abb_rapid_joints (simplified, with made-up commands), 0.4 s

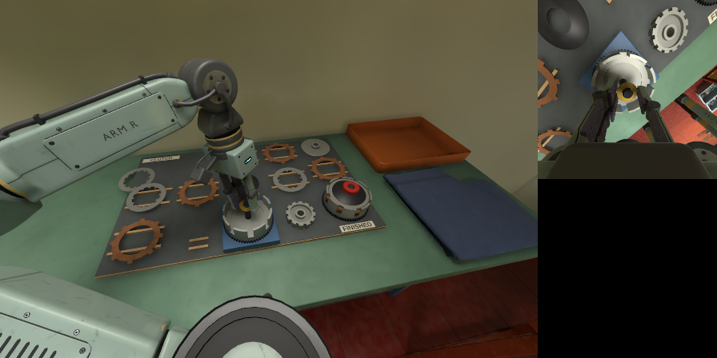R joints -73 109 64 127 -131 -95 -17, 522 -16 955, -14 -14 -98, -69 -70 19, 31. Torso joints 581. Base. Camera 236 -15 1313, 69 -13 -71, -18 -98 0
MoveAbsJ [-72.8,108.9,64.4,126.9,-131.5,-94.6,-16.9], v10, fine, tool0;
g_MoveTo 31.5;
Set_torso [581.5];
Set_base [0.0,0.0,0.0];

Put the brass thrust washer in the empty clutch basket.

MoveAbsJ [-72.8,108.2,65.5,127.9,-130.2,-93.8,-17.1], v30, fine, tool0;
g_MoveTo 28.3;
